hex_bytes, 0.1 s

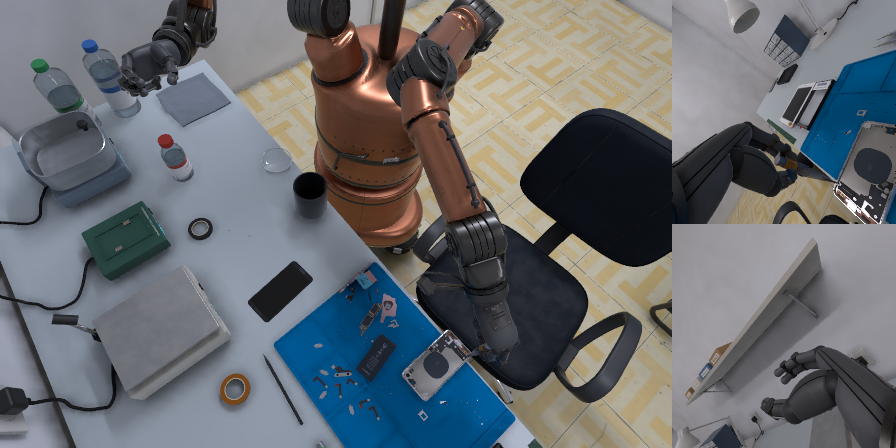R -251 410 446, 49 -15 -86, -87 -12 -48, 29, tips 13 18 105, 20 60 105, 5 60 105, -9 34 55. L 275 675 119, 13 98 -15, -36 19 91, 5, tips 7 -30 102, 18 -46 105, 5 -49 106, -8 -26 62. Camera 793, 3 88 47, 100 -3 0

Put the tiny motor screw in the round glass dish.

800800800800800800A198008008008008008008008008008008008008037FA8007F47DA725FFF800800800800800800800800800800800800
